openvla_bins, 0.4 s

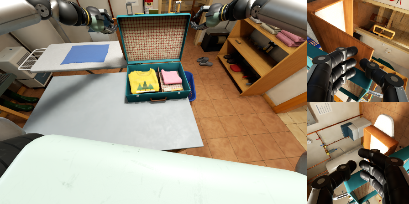R 239 -463 581, -53 -38 76, 4 88 47, 4, tips 0 -12 145, 23 10 147, 0 10 147, -23 10 147. L -228 -428 559, 40 -44 80, -3 -89 -46, 5, tips 0 12 145, 23 -9 146, 0 -10 146, -23 -10 147. Base. Head 8 58. Camera 574, 0 -53 -85

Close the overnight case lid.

121 128 128 128 128 128 8 128 128 128 128 128 128 128 128 128 128 128 128 134 127 129 128 128 128 8 128 128 128 128 128 128 128 128 128 128 128 128 128 128 128 128 128
